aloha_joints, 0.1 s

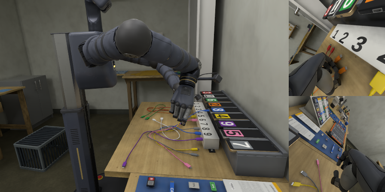R joints 108 64 -124 112 -96 108 -27, 385 -413 147, -18 7 -98, -36 -93 0, 6, tips 17 32 106, 18 62 108, 6 44 74, -10 40 66, -21 39 59. L joints 75 -3 -110 70 -115 102 -43, 497 18 -2, -17 10 -98, -48 -88 0, 0, tips 16 -38 107, 19 -51 108, 7 -44 67, -10 -42 59, -21 -40 54. Torso joints 709. Base. Camera 207 -1006 432, 7 96 -28, 99 -9 -5
[1.308, -0.053, -1.928, 1.224, -2.011, 1.776, -0.754, 0.00, 0.016, -0.038, 0.107, 0.019, -0.051, 0.108, 0.007, -0.044, 0.067, -0.010, -0.042, 0.059, -0.021, -0.040, 0.054, 1.879, 1.125, -2.169, 1.951, -1.673, 1.891, -0.479, 0.07, 0.017, 0.032, 0.106, 0.018, 0.062, 0.108, 0.006, 0.044, 0.074, -0.010, 0.040, 0.066, -0.021, 0.039, 0.059, 0.709, 0.000, 0.000, 0.000]

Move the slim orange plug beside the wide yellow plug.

[1.307, -0.055, -1.928, 1.221, -2.011, 1.777, -0.755, 0.00, 0.019, -0.049, 0.101, 0.021, -0.041, 0.101, 0.007, -0.044, 0.066, -0.010, -0.043, 0.058, -0.021, -0.040, 0.053, 1.879, 1.125, -2.169, 1.951, -1.673, 1.890, -0.479, 0.07, 0.017, 0.031, 0.106, 0.018, 0.062, 0.108, 0.006, 0.043, 0.074, -0.010, 0.040, 0.065, -0.021, 0.040, 0.059, 0.709, 0.000, 0.000, 0.000]
